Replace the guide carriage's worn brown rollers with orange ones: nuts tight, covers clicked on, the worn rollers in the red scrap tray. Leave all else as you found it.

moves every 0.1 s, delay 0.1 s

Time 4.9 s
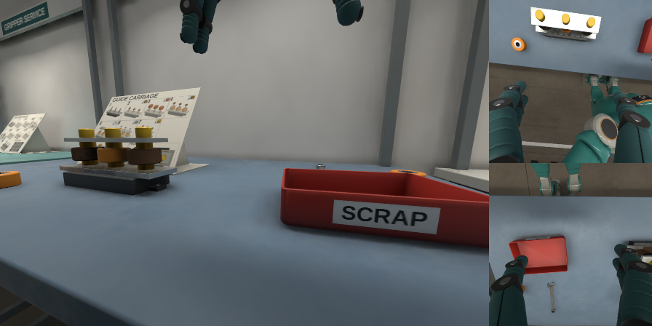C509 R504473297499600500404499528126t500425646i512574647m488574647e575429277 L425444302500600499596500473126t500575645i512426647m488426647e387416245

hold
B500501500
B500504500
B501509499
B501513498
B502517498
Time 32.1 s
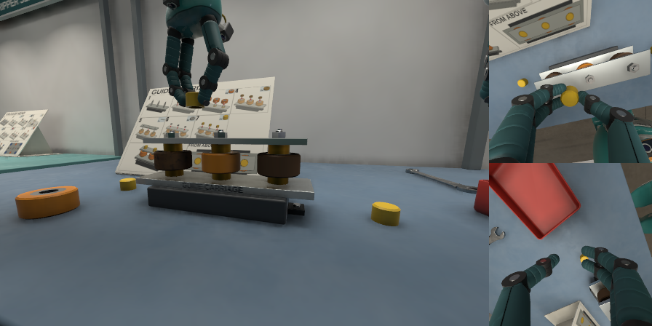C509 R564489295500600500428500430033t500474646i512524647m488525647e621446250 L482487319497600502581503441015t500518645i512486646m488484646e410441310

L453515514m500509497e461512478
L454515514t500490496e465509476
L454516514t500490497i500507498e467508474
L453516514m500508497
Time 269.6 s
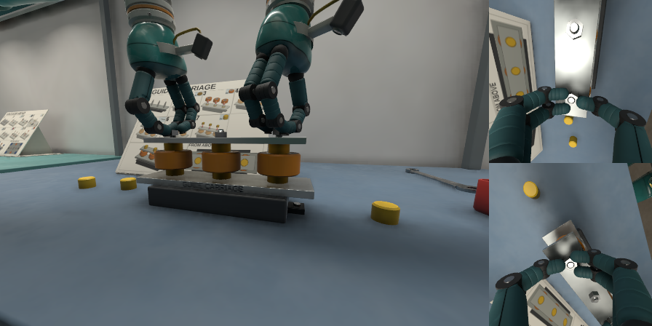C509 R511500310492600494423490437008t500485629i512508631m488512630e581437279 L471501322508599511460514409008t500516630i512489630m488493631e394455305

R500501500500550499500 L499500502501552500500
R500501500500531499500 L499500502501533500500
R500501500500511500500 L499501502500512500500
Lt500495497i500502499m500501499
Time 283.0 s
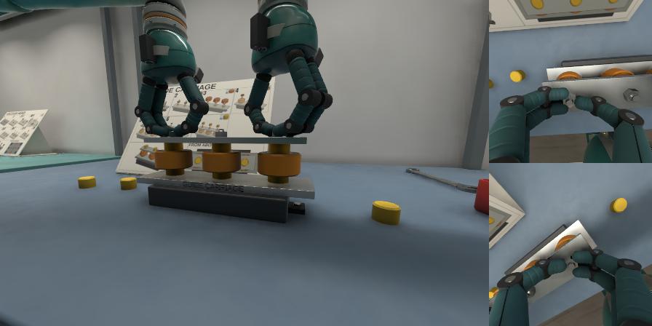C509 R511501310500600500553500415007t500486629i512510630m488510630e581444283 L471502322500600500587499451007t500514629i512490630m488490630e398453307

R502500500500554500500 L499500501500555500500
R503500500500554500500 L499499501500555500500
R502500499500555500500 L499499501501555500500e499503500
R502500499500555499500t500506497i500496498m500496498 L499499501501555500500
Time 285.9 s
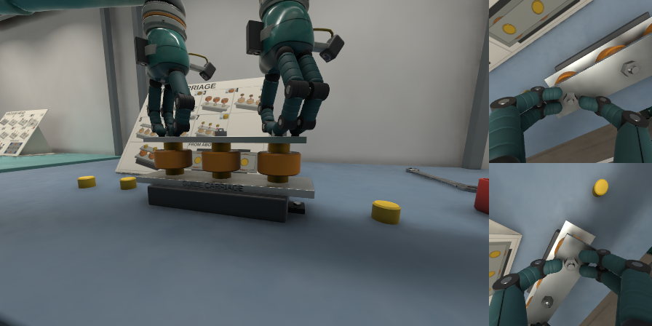C509 R512500311500600500534500406021t500481630i512519631m488519631e581442282 L471502322500600500573500431021t500520629i512481631m488481631e398454307

R499500500499443500500 L500499500500443499500
R499500500499443500500e499508503 L500500500499443499500e500495498
R499500500500443500500 L500500501499443500500
R500500500500442500500 L500500501500443500500
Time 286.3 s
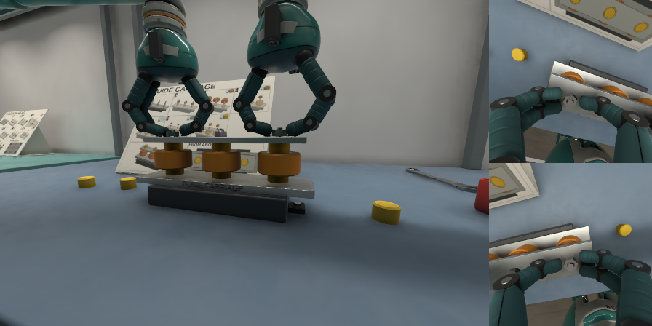C509 R512500310500600500594500465021t500481630i512519631m488519631e581447283 L471502322501600499599500511021t500520629i512482631m488481631e398451306

R500501500500442500500 L500501501500443500500e500494498
R500500499500443500500 L499500501499442500500
R499500499500443500500 L499500500499442500500
R500500499499443500500 L499500500500443500500
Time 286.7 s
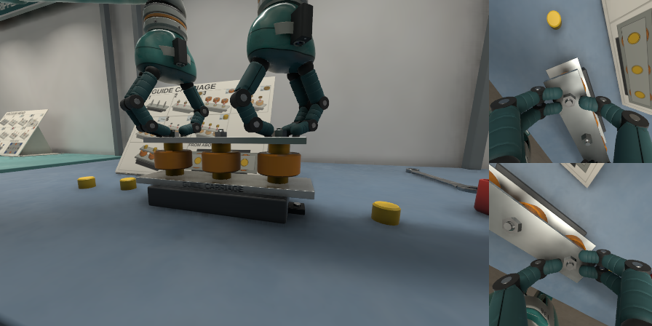C509 R512501310500600500588500548021t500481630i512519631m488519631e581451285 L471502322500600499556500583021t500520629i512482631m488481631e398449306

R500500500499443500500e500506502 L500500500500443500500
R500500500500443500500 L500500500499443500500e500494498
R500500500500442500500 L499500500499442500500
R500500499499442500500 L499500500500443500500
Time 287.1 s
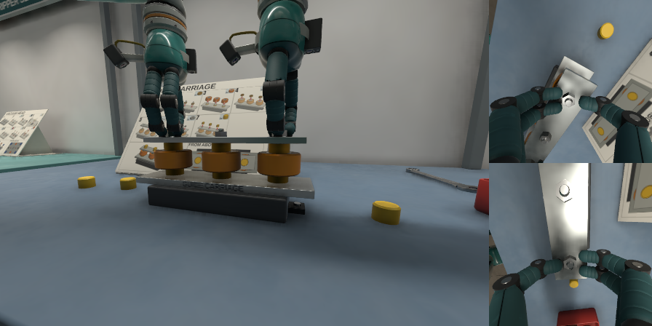C509 R512501310500600500520500598021t500481630i512519631m488519631e581454285 L471502322500600499474501597021t500520629i512482631m488481631e398448305

R500500500499443500500 L499500499500443500500
R500500500500447500500 L500500499500447499500
R501500500500467500500 L500500500500467499500
R500500500500488500500 L500500500500488500500
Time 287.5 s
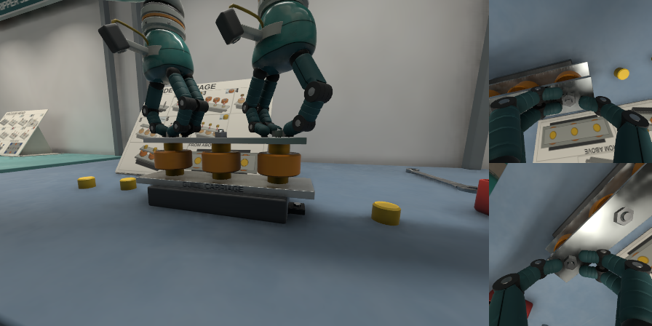C509 R512501310500600500444500583021t500481630i512519631m488519631e581458286 L470502322501600500413500549021t500520629i512482631m488481631e397447305

R500500500
L500500500
R500500500500499500500t500504500i500495500m500496500 L500500500499499500500t500496500i500505500m500504500e500495498
R500500500500492500500t500505500m500495500 L500500500499491500500t500495500m500505500e500495498
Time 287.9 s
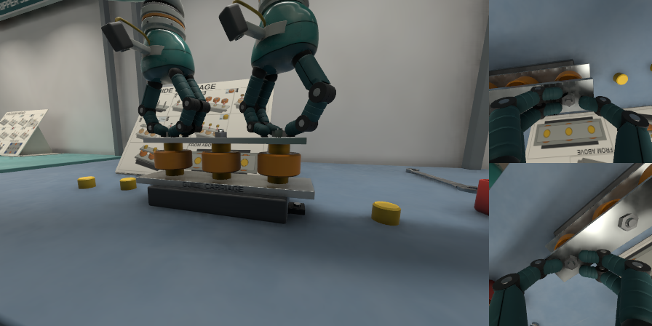C509 R512501310500600500440500580021t500481630i512519631m488519631e581458286 L470502322500600500411500545021t500520629i512482631m488481631e397447304

R500499500500486500500i500495500m500495500 L500499500500484500500i500505500m500505500
Rt500503500i500495500m500495500 L500500500500489500500t500497500i500505500m500505500
R500500501500500500500t500498500i500495500m500495500 L500500500500498500500t500497501i500501500m500505500
R500501501500503500500t500502497i500497498m500498498 L499500500500503500500t500497500
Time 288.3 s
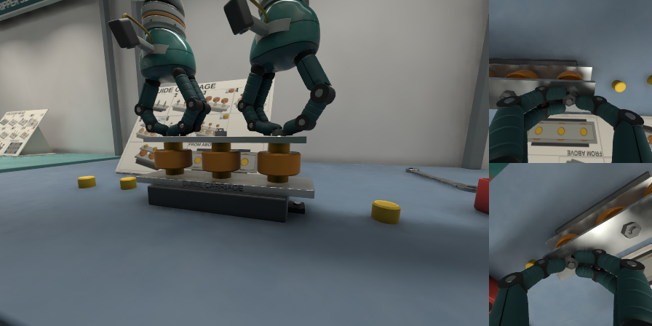C509 R512500310500600500430500572011t500485630i512513631m488513631e581458286 L470502322500600499405501531011t500515629i512487631m488487631e397445304

R500501500500507500500t500508494i500494496m500494496 L499500500500508500500t500499498i500503498m500502498
R501501500500526500500t500510494 L500501500500527500500t500495496i500508496m500505497
R501500500500545500500t500508496e502493498 L500501500500547500500t500493494i500510495m500508495
R500500500500553500500t500509496i500492496m500493497 L500500501501556500500t500492495
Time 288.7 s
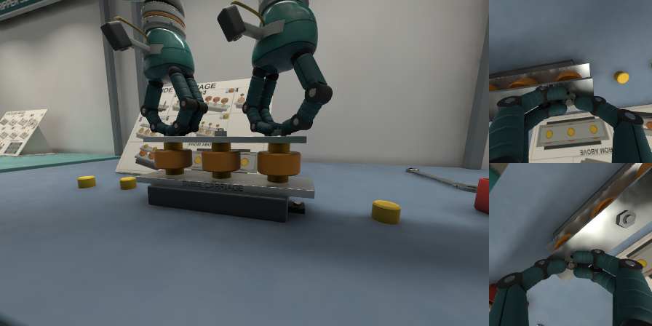C509 R512501310500600500453500588008t500486628i512512630m488511629e581458286 L470502322501600499418501557008t500513628i512487631m488489631e397446304

R500500501500555500500t500510495i500490495m500492496 L499500501501558500500t500492495i500510495m500508495
R500500501500555500500t500511494m500491496 L499500501501558500500
R500500501500555500500i500489494e501490498 L499500501501558501500t500491495i500511495m500510495
R501500501500555500500i500490494 L499500501501558501500e501502501
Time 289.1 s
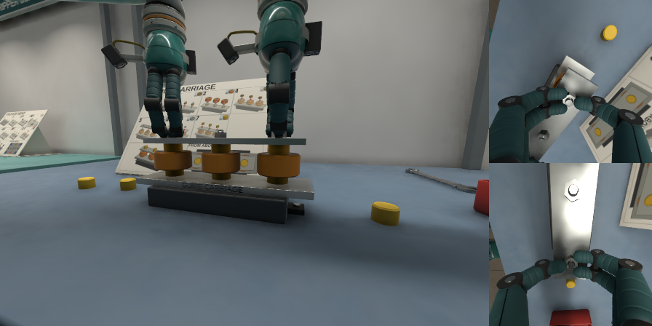C509 R511501310500600500532500595008t500486628i512512630m488511630e581456286 L471502322501600499490501599008t500513628i512488631m488488631e397448305

R501500501500555499500t500510495i500491495m500492496 L499500501501558500500
R501501501500555499500m500493496 L499500501500558500500
R501501501501555500500t500509495 L499500501500559500500t500492495i500509495m500508495
R501501501501555500500i500492495 L499500501501558500500t500492496e499502500
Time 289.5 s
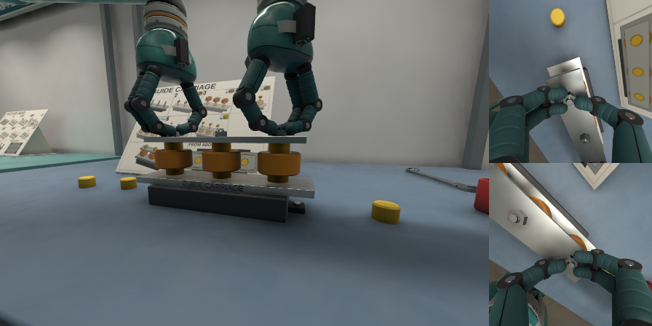C509 R511500310500600500591500541008t500486629i512512631m488511630e581451285 L471502322500600499569501572007t500513629i512488631m488489631e398450306

R501501501500555500500t500508496m500494497 L499500501501558500500t500493497i500508496m500507496
R501501501500555500500e500490497 L499500501501558500500
R501501501500555500500 L499501501501558500500t500494497
R501501501500555499500 L500501501500559500500i500507496m500506496e500503501
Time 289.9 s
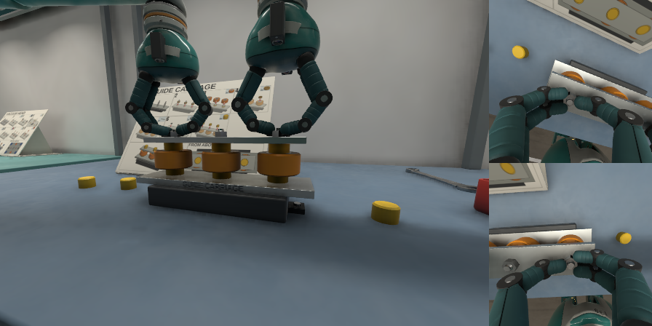C509 R511501310500600500592500460008t500486629i512511631m488511630e581448284 L471502322500600500600500493007t500514629i512489631m488489631e398451307

R502501501500554499500 L500501501500558500500
R502501501500555500500 L500501501500558500500
R502501501500555500500e500487495 L500501501501557500500
R502501501500555500500 L500501501501549500500
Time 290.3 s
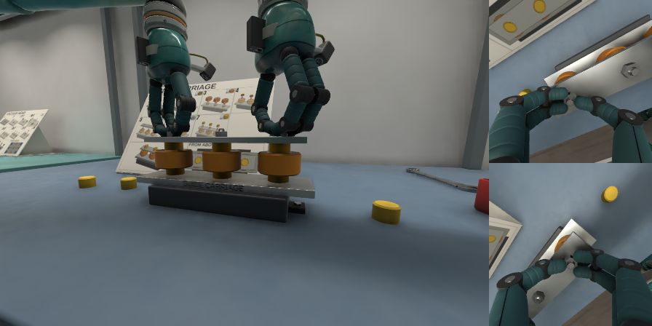C509 R511501310500600500542500409008t500486629i512511631m488511630e581444283 L471502322500600499567500426008t500514629i512489631m488489631e398453307

R502501500500554499500 L500500501500539500500
R502501500500546499500 L500500501500533500500e500501500
R502501500500538499500 L500500501500531500500
R502501500501534500500 L500500500500530500500
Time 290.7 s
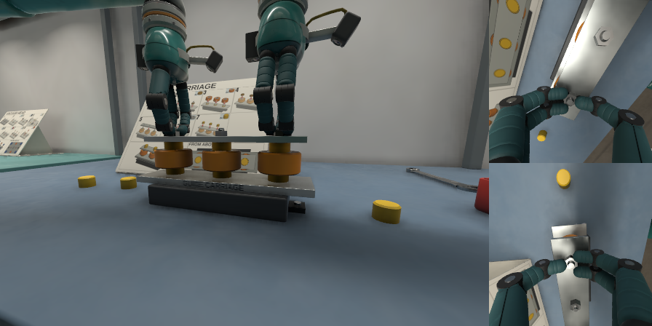C509 R512500310500600500467500406008t500486629i512511631m488511630e580438281 L471502322500600500510500401008t500514629i512488631m488490631e398455308

R502501500500531500500 L500501501500526500500
R501501500500529500500 L501501501500516500500
R501501500500526500500 L501501501500506500500i500509495m500502499
R500501500500516500500i500494496m500490495 Lt500492496
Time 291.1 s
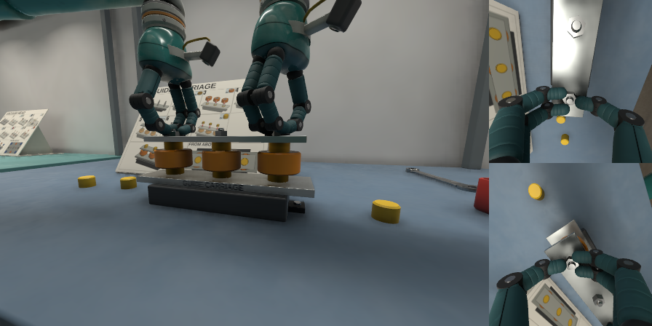C509 R512500310500600500424500435008t500486629i512510630m488513631e580436280 L470501322500600500474500404008t500515629i512487632m488492629e398456308

R500502501500506500500 Li500510495
R500502501i500498500m500489494
Lm500501500
Rt500506497i500500501m500491495 Lt500494497i500508496
R500501501500498500500t500502499m500497498 L501501500500498500500t500498499i500503499
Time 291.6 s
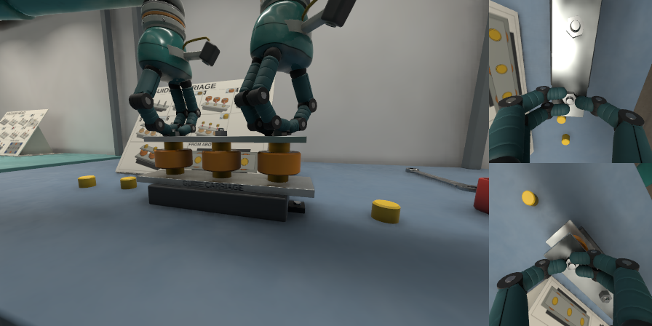C509 R512500310500600500418500443007t500486629i512507627m488514631e580435279 L470501322500600500473500404008t500514629i512487632m488492629e398456308

R500501500500496500500t500499500i500501500m500501500 L501500500500496500500t500501500i500499500m500499500
R500501500500496500500t500497500i500502500m500502500 L501500501500496500500t500502500i500498500m500498500
R500501500499492500500t500496500i500504500m500504500 L501500501500496500500t500504500i500496500m500496500
R500501500499476500500t500495500i500505500m500505500 L501500500500493500500t500505500i500495500m500495500
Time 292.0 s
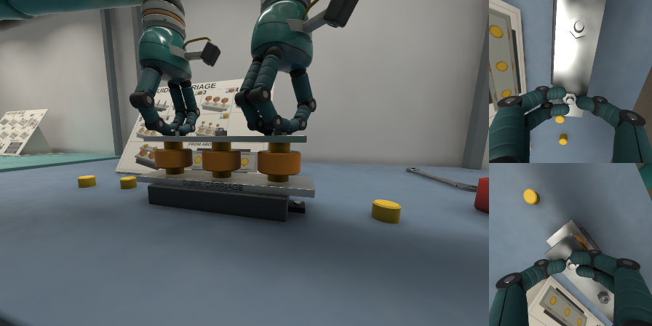C509 R512500310500600500421500439010t500485629i512508627m488515631e580435279 L470501322500600500478500403010t500516630i512486632m488491629e398455308

R500500501500459500500i500509502e501506503 L500501500500491500500t500505500i500495499m500490501
R500500501500452500500i500508503m500502500 L500501500500494500500t500502500i500497499m500490502
R499500500500451500500m500501500 L500500500
R499501500500450500500t500500501i500503502m500500499 Lt500499500m500498501
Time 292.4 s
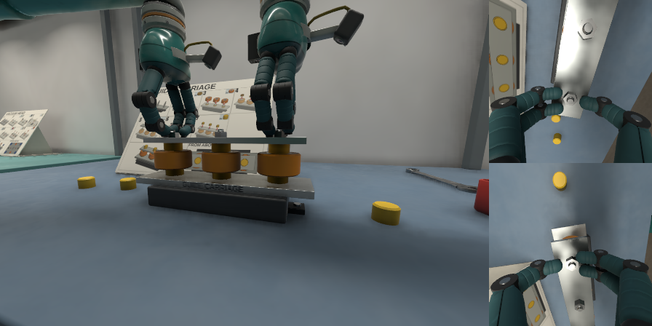C509 R512501310500600500461500408019t500481629i512515628m488519631e580438280 L471502322500600500487500401021t500521629i512481631m488483629e398455308

R499500501500454500500
R500500500500471500500
R500500500500490500500
hold
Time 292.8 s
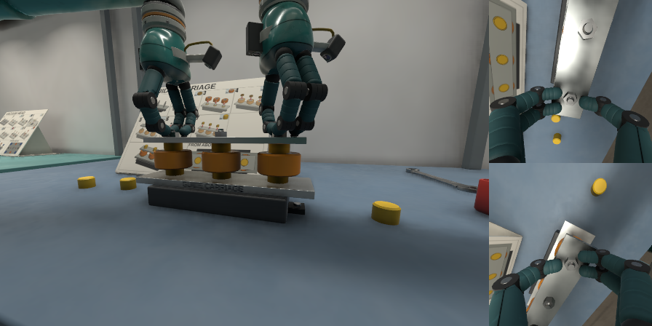C509 R512501310500600500522500403021t500480630i512518630m488519630e581442282 L471502322500600500487500401022t500520629i512481631m488481630e398455308

hold
R500501500500477500500t500506499i500496500m500495500 L501501500500478500500t500495500i500506499m500505500
R499501500500457500500t500506499 L501501500500459500500e500496499
R499501500499469500500t500505500i500496500e500503501 L501501500500470500500t500495500i500505500
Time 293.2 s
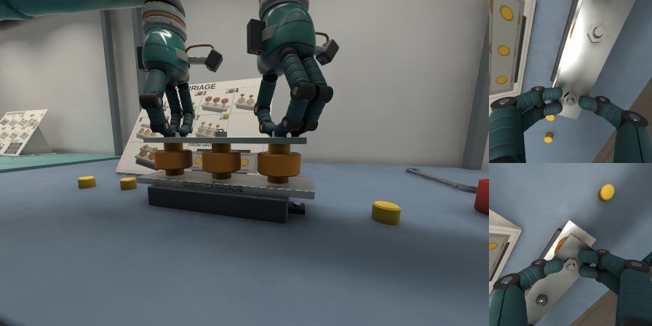C509 R512501310500600500536500407019t500481630i512517630m488518630e581443282 L471502322500600500500500400020t500519629i512482631m488482630e398455308

Rt500498500i500495500m500495500 L500500500t500499500i500505500m500505500
R500500499500500500500m500500501 L500500500500500500500t500502500i500504500m500505500
R500501500500503500500t500501499i500499500m500498499 L500501500499504500500t500500499i500501500m500501500
R500500501500508500500t500508496i500496497m500495497 L500500500500509500500t500494496i500504497m500503497
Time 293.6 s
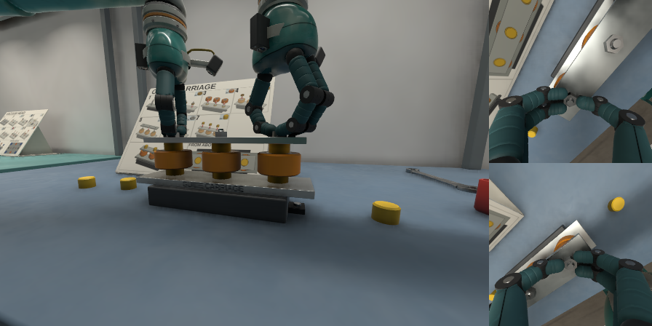C509 R512501310500600500559500419012t500483629i512512630m488513631e581444283 L471502322500600500525500403011t500517630i512488631m488488631e398454308

R500500500500514500500t500514492i500492495m500490494 L500500500500514500500t500488493i500507495m500507495
R501500500501521500500t500512493 L499500500500520500500t500491495i500506496m500506496
R501500500501526500500t500510495i500493497m500491496 L499500500500526500500t500491496i500508497m500507497
R501500500500529500500t500511494m500489495 L500500500500529500500t500490495i500509496m500508497
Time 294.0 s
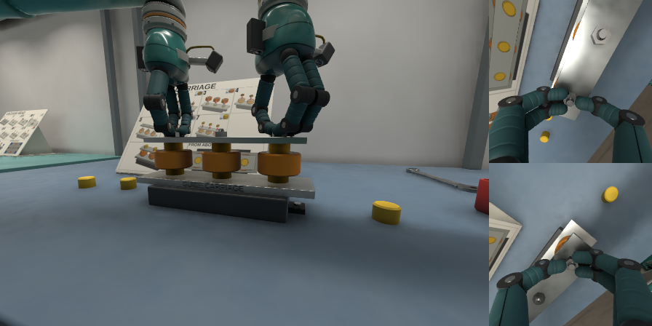C509 R512501311500600500537500407008t500486628i512510629m488513630e581443282 L471502321500600500500500400009t500515628i512488630m488489629e398455308

R501500499500529500500t500512493i500493496m500488494 L500500501500529500500t500488493i500511494m500508496
R501500499500529500500 L500500501500528500500i500513493e501499500
R500501499500526500500i500497499 L501501500500526500500t500488493m500505497
R500501499500517500500t500511494i500501502 L501501500500517500500t500489494i500512493m500502499
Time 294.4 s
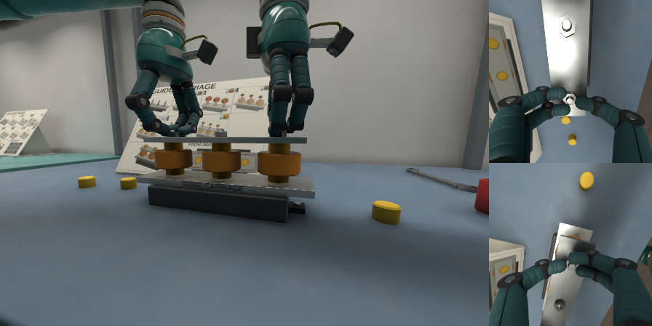C509 R512501311500600500495500400006t500486629i512505626m488514631e581441281 L470502322500600499459500409007t500515629i512487631m488494628e398455308

Rt500510494i500503503 Lt500490494m500500501
Rt500509495i500504503m500489494 Lt500491495i500511494m500498502
Rt500508495i500505503m500490494
Rt500506497i500504503m500492496 Lt500494496i500509495
Rt500502499i500501501m500497499 Lt500498499i500503499m500499501
R499500499t500499500i500501500m500501500 L501500499t500501500i500499500m500499500
Rt500497500i500502500m500502500 Lt500502500i500498500m500498500
R499499500t500496500i500504500m500504500 L501499499t500504500i500496500m500496500
R499494500t500495500i500505500m500505500 L501494499t500505500i500495500m500495500
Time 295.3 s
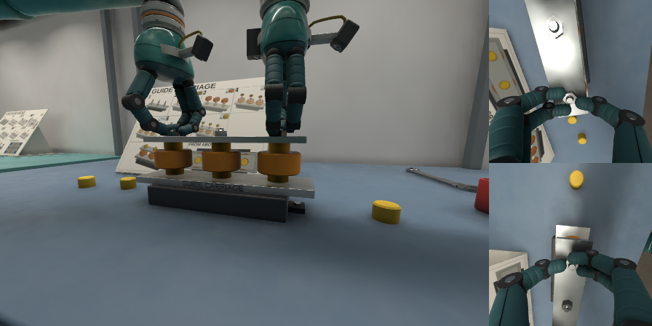C509 R512500310500600500485500401007t500486629i512505627m488515632e581440281 L470502322500600499450499413008t500515629i512486632m488494628e398455308

R499487500t500489500i500514502m500511499 L502488499t500512501i500488499m500483502
R500482500t500483502i500527505m500518504 L501483499t500517502i500482502m500476504
R500482500t500482508i500532517m500524515 L500481500t500518509i500476514m500469516
R500490500t500477516i500527517m500520514 L500484500t500522515i500477515m500475516
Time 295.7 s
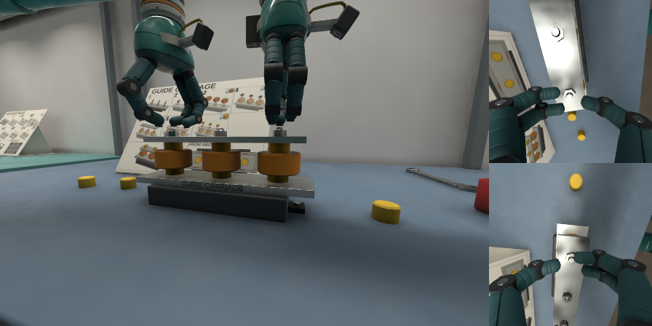C509 R512496310500600500485500401029t500475630i512517628m488525632e580438280 L471497322500600499450499413031t500526630i512475631m488481629e399454308

Rt500482514m500511509 L500489500
R500501500i500508505m500507503 Lm500492505
R500501500t500496502i500505502 Lm500495502
Rm500503501 L500500500
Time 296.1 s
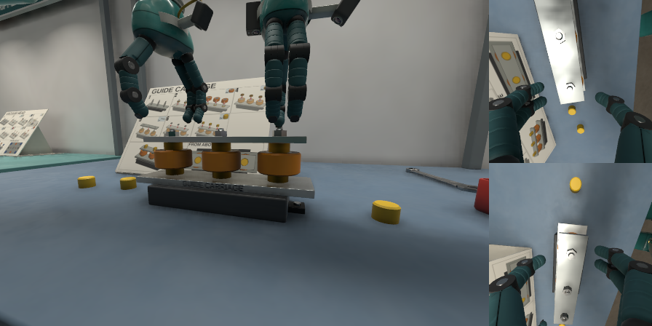C509 R512493310500600500485500401076t500452645i512544645m488545646e580437280 L471492322500600499450500413076t500547645i512452646m488455645e399452308

Lt500501500m500498501
hold
Lt500505501i500496501m500496501
Rt500499500 Lt500509502i500488502m500488502
Lt500518502i500479501m500481501
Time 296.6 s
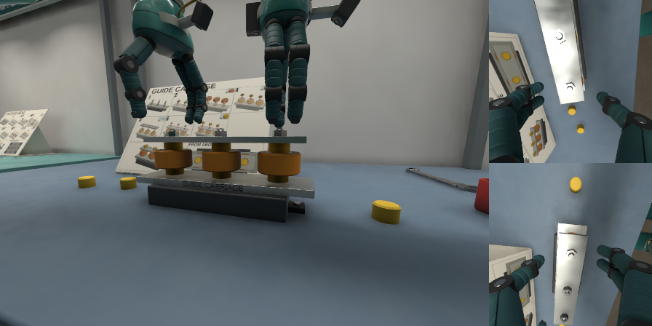C509 R512493310500600500485500401079t500452645i512547646m488548646e580437280 L471492322500600499450499413081t500550646i512451646m488451647e400452308

Lt500521500i500479500m500482500
Lt500515499i500485499m500486499
Lt500509499i500493499m500491499
Lt500506498m500495499
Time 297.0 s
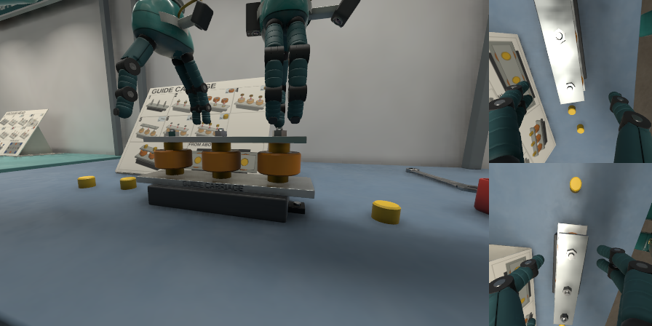C509 R512493310500600500485500401080t500451645i512547646m488548646e580437280 L471492322500600499450499413124t500571647i512428647m488431648e400452308

Lt500503499
hold
Rt500496501i500504501m500504501
Rt500491503i500513502m500512502
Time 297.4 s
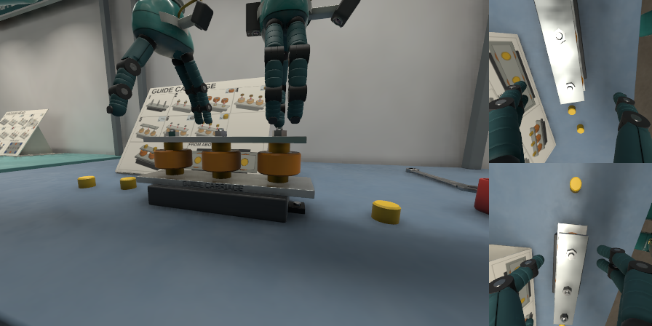C509 R512493310500600500485500401080t500451645i512547646m488548646e580437280 L471492322500600499450499413126t500575645i512426647m488426647e400452308

Rt500482502i500521501m500519501
Rt500479500i500521500m500518500
Rt500486499i500515499m500514499
Rt500491498i500507499m500509499
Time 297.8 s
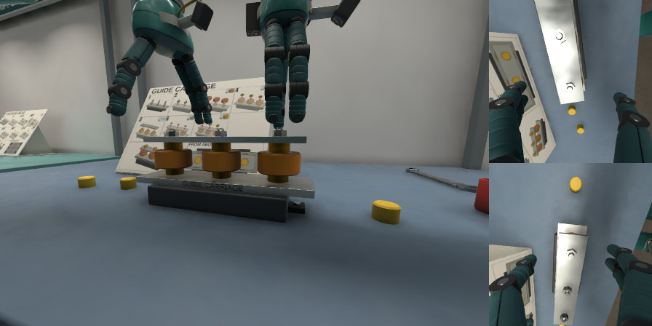C509 R512493310500600500485500401115t500434648i512567648m488565648e580437280 L471492322500600499450499413126t500576645i512426647m488426647e400452308

Rt500495498
Rt500497499
R501501500t500504500i500496500m500496500 L499501501t500495500i500504500m500504500
R507505498t500512500i500488500m500488500 L493506503t500488500i500512500m500512500
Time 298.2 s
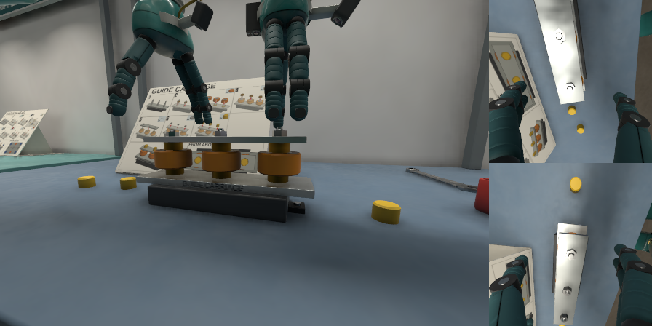C509 R512493310500600500485500401126t500425645i512574647m488574647e580437280 L471492322500600499450499413126t500576645i512426647m488426647e400452308

R515511496t500512500 L486512506501499500500t500488500
R524517493499500500500t500510499i500490499m500490499 L478519510501498499500t500490499i500510499m500511499
R532522491498500500500t500507499i500490499m500490499 L471525514501498499500t500493499i500510499m500511499
R536526490t500506500i500490500m500490500e533509487 L466528516501498500500t500494500i500510500m500511500
